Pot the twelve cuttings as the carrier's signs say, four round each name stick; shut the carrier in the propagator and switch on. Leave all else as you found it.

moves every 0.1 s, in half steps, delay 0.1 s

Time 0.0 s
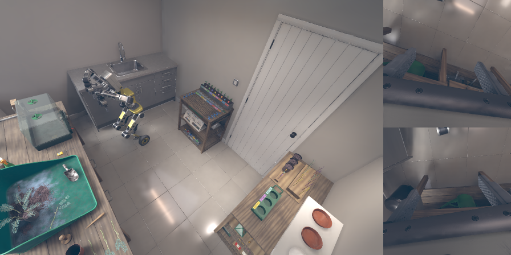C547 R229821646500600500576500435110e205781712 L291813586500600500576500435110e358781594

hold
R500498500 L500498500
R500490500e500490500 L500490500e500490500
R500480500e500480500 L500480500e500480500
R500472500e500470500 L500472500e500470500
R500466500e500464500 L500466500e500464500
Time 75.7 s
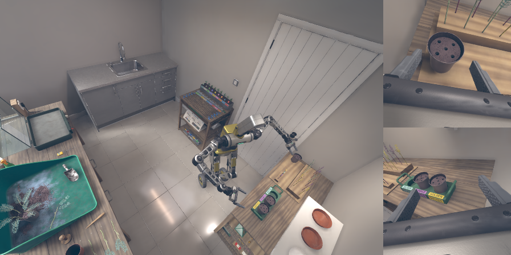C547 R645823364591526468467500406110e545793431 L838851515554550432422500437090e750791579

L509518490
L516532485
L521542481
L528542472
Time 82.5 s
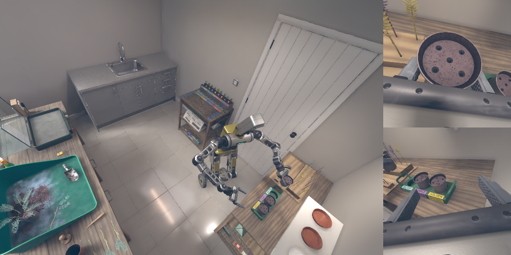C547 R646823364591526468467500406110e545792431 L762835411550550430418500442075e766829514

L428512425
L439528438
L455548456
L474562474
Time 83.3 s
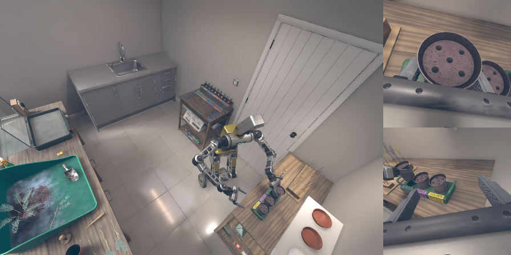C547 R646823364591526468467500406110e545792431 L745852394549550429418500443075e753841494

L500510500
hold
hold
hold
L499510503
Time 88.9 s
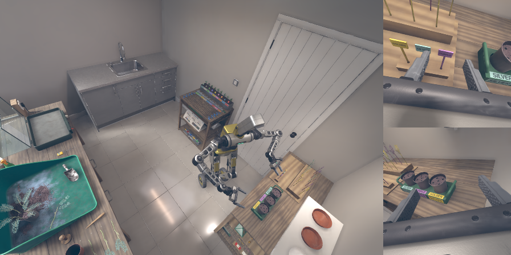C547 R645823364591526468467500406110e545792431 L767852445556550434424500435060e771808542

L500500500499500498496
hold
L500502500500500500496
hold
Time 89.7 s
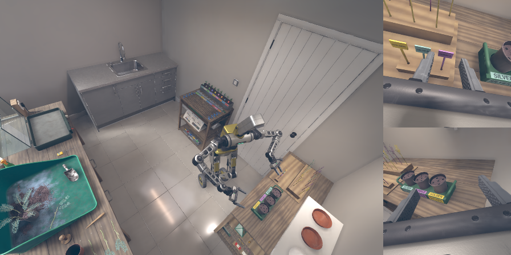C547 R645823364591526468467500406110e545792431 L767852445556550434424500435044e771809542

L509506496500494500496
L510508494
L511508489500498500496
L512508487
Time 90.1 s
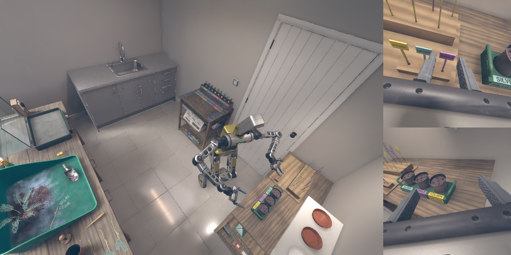C547 R645823364591526468467500406110e545792431 L769853444558550436426500433036e771812541

L510510487
L511508489
L508506493
L505504496
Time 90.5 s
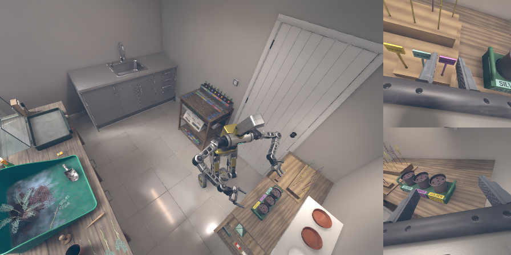C547 R645823364591526468467500406110e545792431 L771855441559550436426500433036e771814540

hold
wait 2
L500500500500500500492
hold
hold
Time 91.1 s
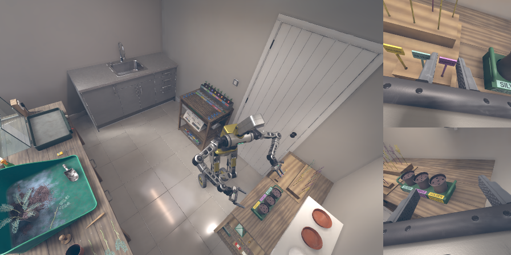C547 R645823364591526468467500406110e545792431 L772855441559550436426500433031e771815540

L500500500500500500496
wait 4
L500494500
L500480500
L500458500
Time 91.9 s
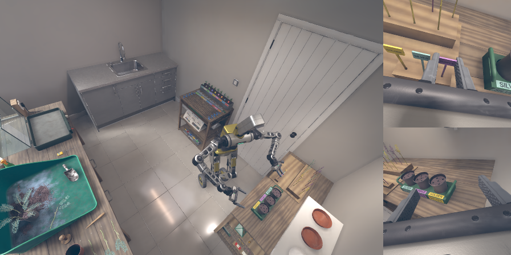C547 R645823364591526468467500406110e545792431 L772854441558550436426500433030e771815540

L500436500
L502420499
L502414499
L494418491
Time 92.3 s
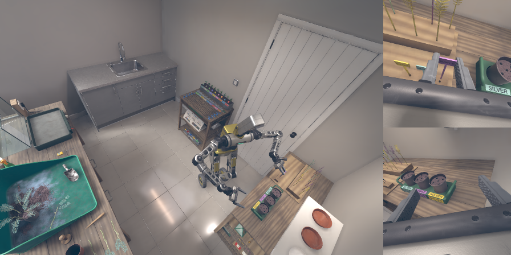C547 R645823364591526468467500406110e545792431 L772840441559550436426500433030e772809540

L483430479
L468454457
L452478433500502500500
L438494419500504500500
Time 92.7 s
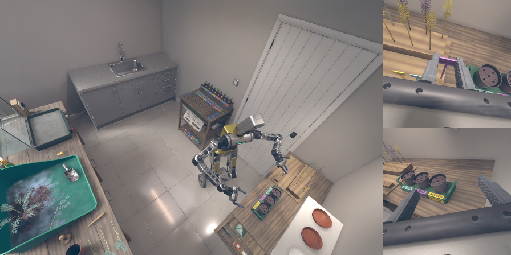C547 R646823364591526468467500406110e545792431 L767827435558550436426500433030e772815532

L431500413499504498500
L431500411499504498500
L430500409
L429500412500504500500
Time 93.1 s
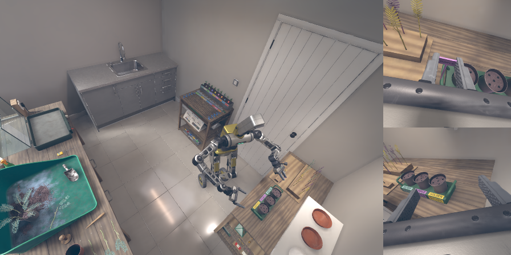C547 R646823364591526468467500406110e545792431 L752827416557550435424501435030e765830505

L429500412
L431500411499504498500
L431500411499506498500
L432502415
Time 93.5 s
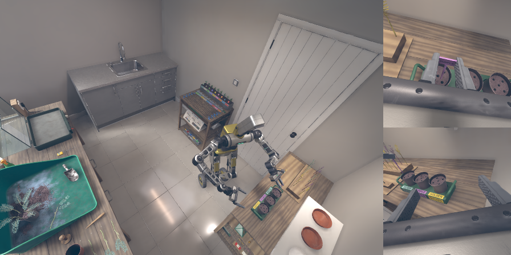C547 R645823364591526468467500406110e545792431 L737827397556550434423502437030e752831483

L435502418498504501500
L447506431498504501500
L464516452
L482524475
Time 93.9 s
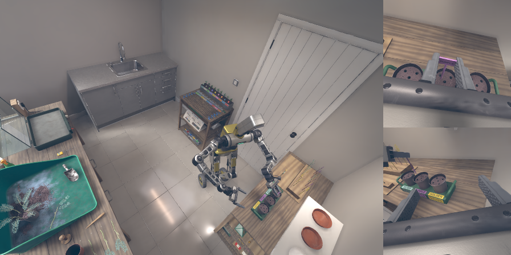C547 R645823364591526468467500406110e545792431 L724827381554549432421502439030e740829469

L492526490
L499520498
hold
L503502501
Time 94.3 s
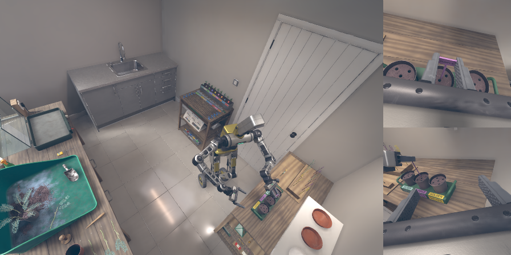C547 R645823364591526468467500406110e545792431 L723832379554549432421502439030e737830468

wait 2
L500500500
L500502500
L500508500
L500516500
L500524500
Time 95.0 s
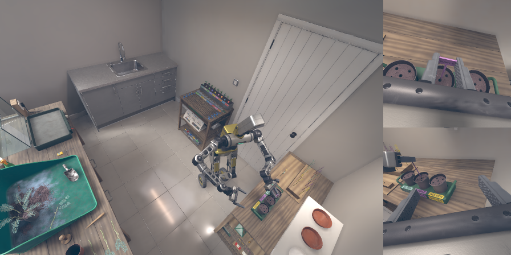C547 R645823364591526468467500406110e545792431 L723833379554549432421501439030e737831468

L500528500
L500534500
L500538500
L500546500
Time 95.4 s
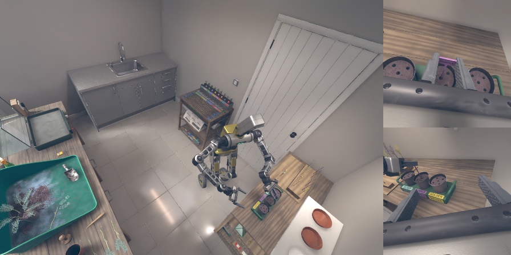C547 R645823364591526468467500406110e545792431 L723839379554549432421501439030e737833470

L498550501
L500550500
L500546500
L500534500
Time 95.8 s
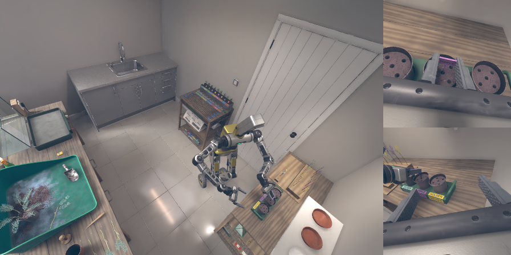C547 R645823364591526468467500406110e545792431 L723849379554549432421502439030e736837472

L500522500
L500512500
hold
hold
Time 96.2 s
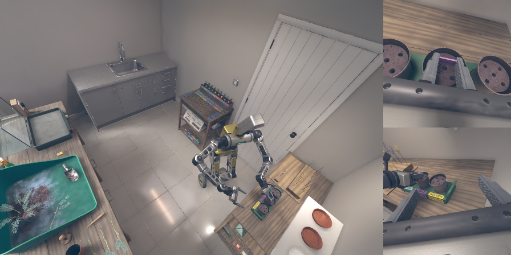C547 R645823364591526468467500406110e545792431 L723854379554549431421501439030e736839474

hold
hold
L500500500502500499510
L500500500502500499505
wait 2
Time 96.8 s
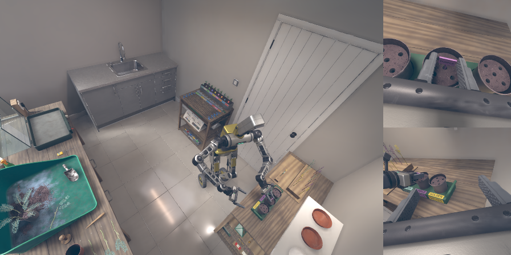C547 R645823364591526468467500406110e545792431 L723854379554549432421502439035e736839473

hold
hold
L495496504
L488490513
L478480530
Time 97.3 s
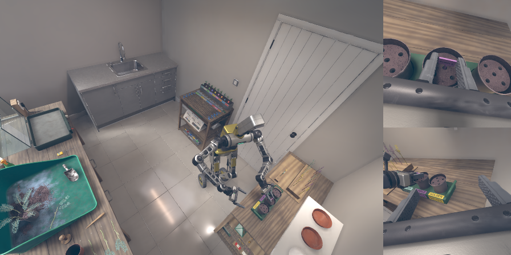C547 R646823364591526468467500406110e545792431 L723854379554549432421502439035e736839473

L467468547
L472464560
L495468569501498502500
R500500500 L529478574
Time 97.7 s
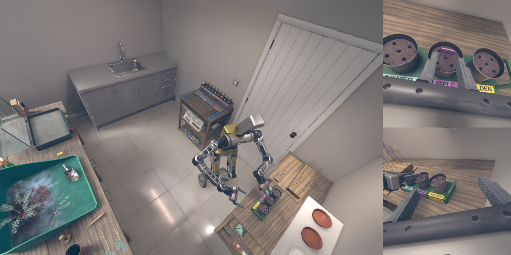C547 R645823364591526468467500406110e545792431 L717848388554549431421502439035e737840475

L562488575501496502500e555508562
L581496575500494500500
L588500577498494501500
L587502578499496503500
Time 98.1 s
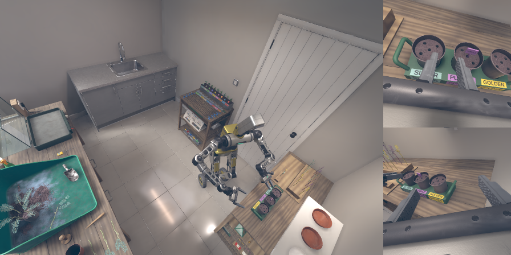C547 R645823364591526468467500406110e545792431 L728845404555550433422501437035e748841487

L584502581501496502500
L578506583
L575508587
L573510587
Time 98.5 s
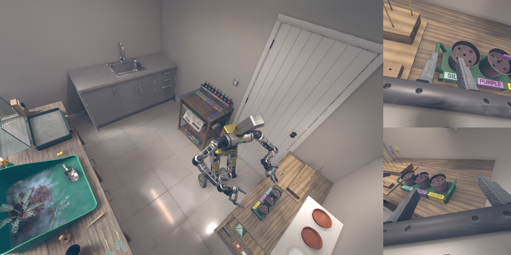C547 R645823364591526468467500406110e545792431 L745845421556550434424500435035e762836509

L573510587
L573510587
L571510588
L566510579
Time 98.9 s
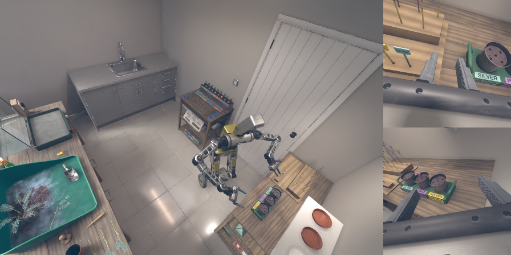C547 R645823364591526468467500406110e545792431 L761848440556550434424500435035e771816536

L559510563
L547512537
L536514509
L522514496
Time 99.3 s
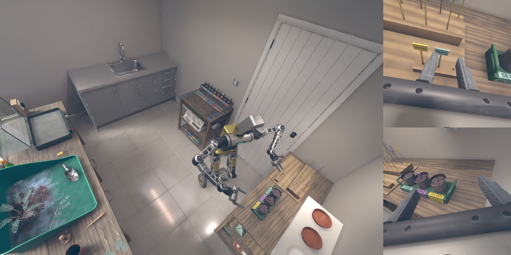C547 R645823364591526468467500406110e545792431 L773850453556550434424500436035e770790548

hold
hold
hold
L506504493
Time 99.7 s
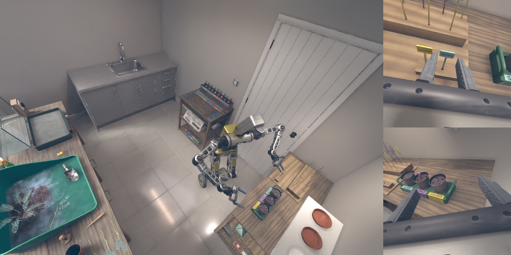C547 R645823364591526468467500406110e545792431 L776852453556550434424500435035e770790547

L510508487
L513510484
L513510484
L514512486
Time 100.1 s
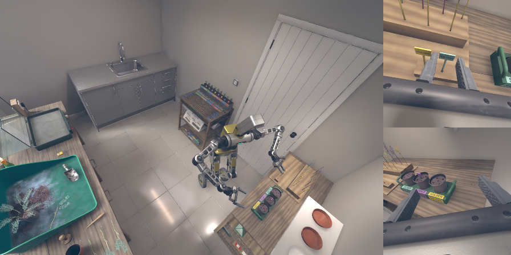C547 R645823364591526468467500406110e545792431 L778853451556550434424500435035e771793547

L511510489
L506506493
hold
hold
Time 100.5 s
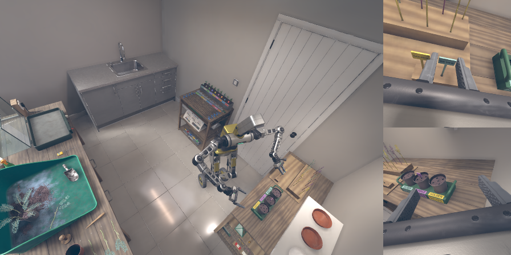C547 R645823364591526468467500406110e545792431 L780855448556550434424500435035e771797546

hold
L500500500500500500492
hold
hold
hold
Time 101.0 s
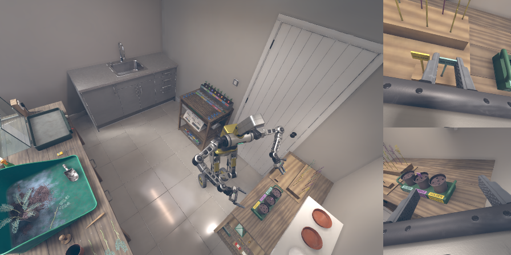C547 R645823364591526468467500406110e545792431 L780855448556550434424500435030e771797546

L500500500500500500496
hold
L500492500
L500480500
L500460500
L500436500
L502418499
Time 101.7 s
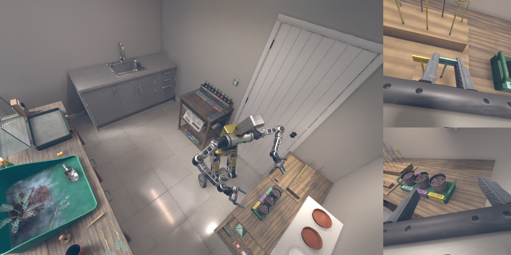C547 R645823364591526468467500406110e545792431 L780851448556550434424500435030e771794546

L502412499
L498414494
L490422485
L479444469
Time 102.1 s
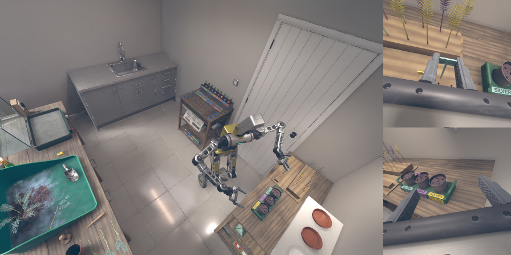C547 R645823364591526468467500406110e545792431 L780833448556550434424500435030e769783550

L470472456
L467492449500498500500
L458500437e508662396
L445500421e489636364
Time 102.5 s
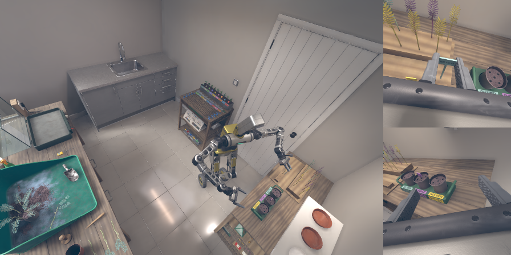C547 R645823364591526468467500406110e545792431 L774825440556551434424500435030e772803541

L435498407e476602352
L433500406
L433500406
L434500408
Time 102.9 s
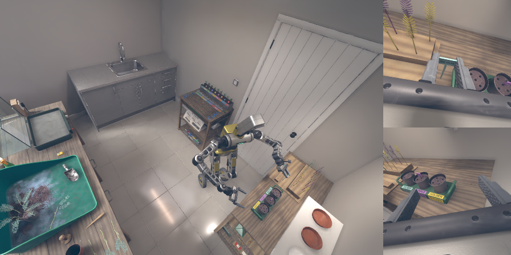C547 R645823364591526468467500406110e545792431 L762825421557551435424501435030e768826512

L435502412
L440502418500502500500
L453512435
L470530458
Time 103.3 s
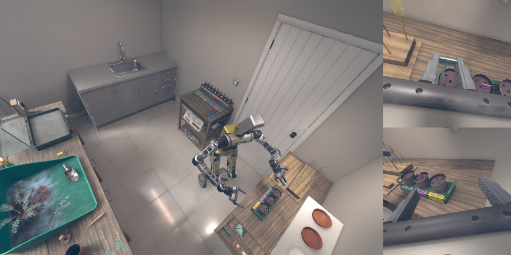C547 R645823364591526468467500406110e545792431 L748825403557551435424501435030e757830489

L486536480
L496530495500500500500
L500518500
hold
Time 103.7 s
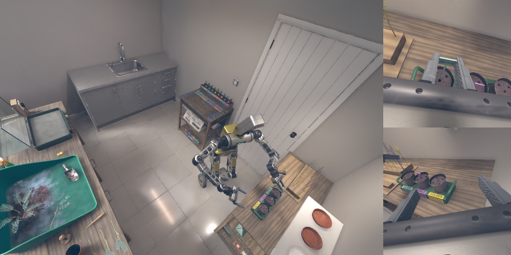C547 R645823364591526468467500406110e545792431 L744831397556550435424501435030e753832485

L500502500
hold
hold
L500504500
L500512500
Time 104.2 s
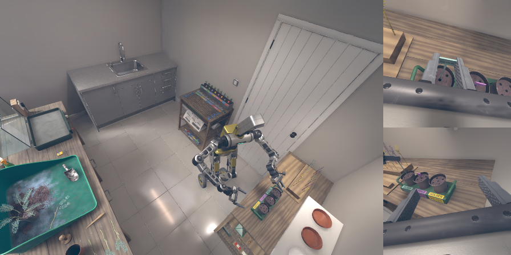C547 R645823364591526468467500406110e545792431 L744832397556551435424501435030e753833485

L500522500
L500526500
L500530500
L500536500
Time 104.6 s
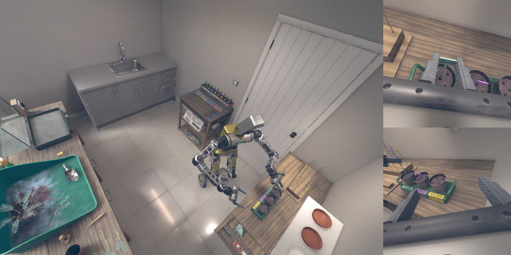C547 R645823364591526468467500406110e545792431 L744836397556551435424501435030e753834487

L500544500
L500552500
L500550500
L500548500
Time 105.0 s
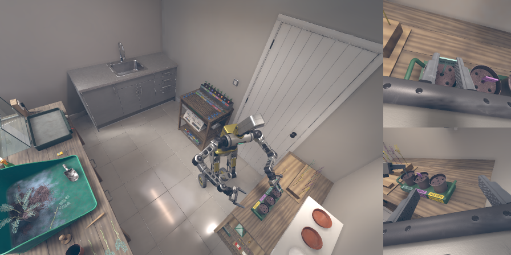C547 R645823364591526468467500406110e545792431 L744845397557550435424501435030e753837489

L500540500
L500528500
L500514500
hold
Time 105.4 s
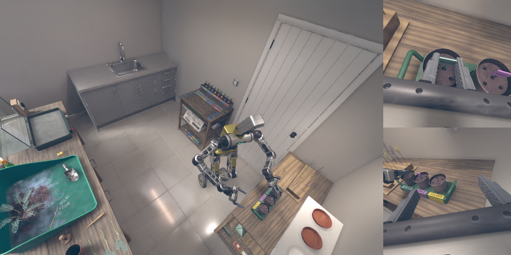C547 R645823364591526468467500406110e545792431 L744854397557550435424501435030e752840491

L498502501
hold
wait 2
L500500500500500500510
L500500500500500500505
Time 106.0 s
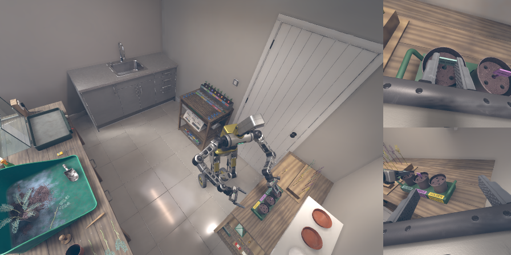C547 R645823364591526468467500406110e545792431 L744854397557550435424501435030e752840492

hold
hold
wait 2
L499498503
L493494509
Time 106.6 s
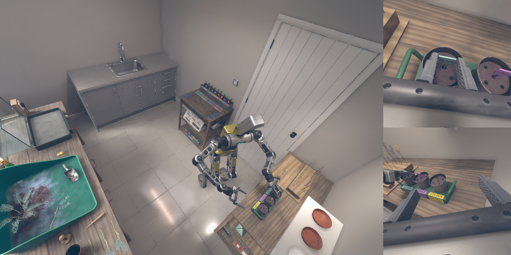C547 R645823364591526468467500406110e545792431 L744854397557550435424501435035e752840492

L484486519
L469472536
L462464551
L476466565
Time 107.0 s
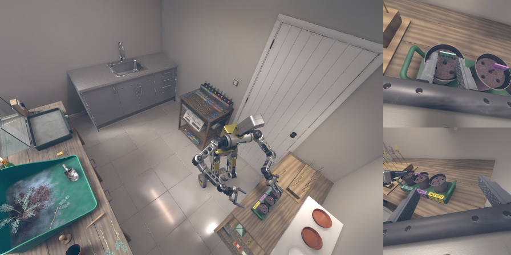C547 R645823364591526468467500406110e545792431 L740851401556550435424501435035e752840492

L503474572
L535488579
L560502582e550480599
L574506583
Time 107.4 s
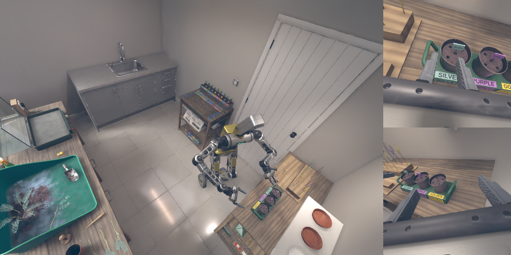C547 R645823364591526468467500406110e545792431 L740846416556550435424501435035e758839501

L575506582
L575506582
L574508583
L575506582
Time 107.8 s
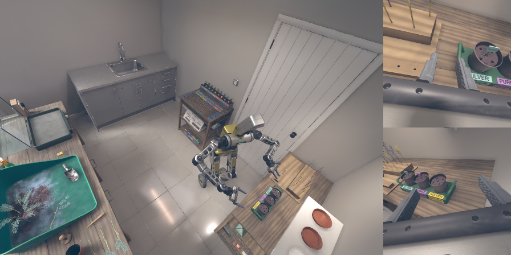C547 R645823364591526468467500406110e545792431 L756847434556550434424501435035e768827527

L575506582498500501500
L574506583
L572506579
L564506565
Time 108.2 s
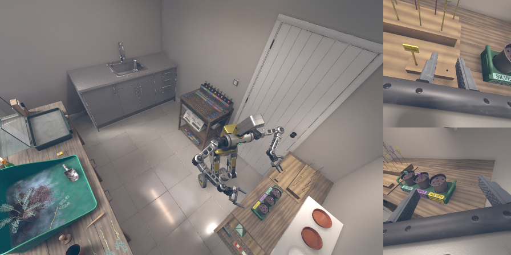C547 R645823364591526468467500406110e545792431 L772849451556550434424500435035e771793547

L554508545
L541512516
L527514498
L512510493
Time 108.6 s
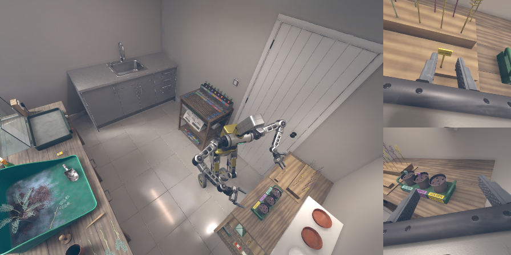C547 R645823364591526468467500406110e545792431 L783850461556550434424500435035e767776550

L503502497
hold
hold
L504504494
